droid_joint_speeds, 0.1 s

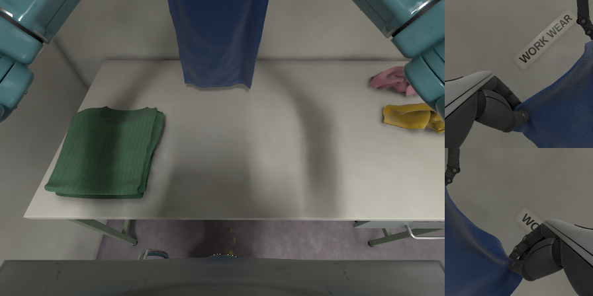R joints 87 17 -61 61 -143 41 -147, 758 -95 1246, 58 17 -79, 77 22 61, 0, tips 15 42 123, 21 53 125, 4 52 123. L joints 84 20 -54 61 40 -41 23, 759 130 1245, 58 -17 -80, -76 23 -61, 0, tips 15 -44 122, 17 -56 124, 3 -54 124. Torso joints 379. Base. Head 0 57. Camera 115 0 1422, 54 0 -84, 0 -100 0

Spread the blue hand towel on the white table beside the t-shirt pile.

[0.14, -0.23, -0.05, -0.68, 0.34, -0.33, -0.41, 1.00, 0.000, 0.000, 0.000, 0.000, 0.000, 0.000, 0.000, 0.000, 0.000, 0.13, -0.30, -0.02, -0.65, 0.08, 0.27, -0.24, 1.00, 0.000, 0.000, 0.000, -0.005, 0.010, 0.003, 0.000, 0.000, 0.000, 0.000, 0.000, 0.000, 0.00, 0.00, 0.00]
